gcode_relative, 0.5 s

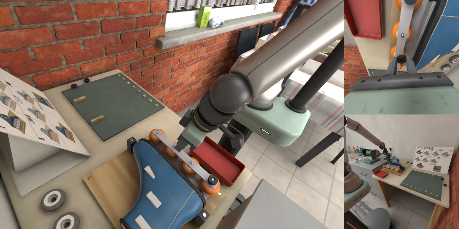R 489 -43 131, 7 -28 -96, 97 25 0, 26. Base. Camera 761 102 526, -59 -43 -69, -69 71 14

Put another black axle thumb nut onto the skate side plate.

G91 G1 X-4.9 Y44.7 Z-19.9 A0.3 B0.0 C-0.6 S0.1
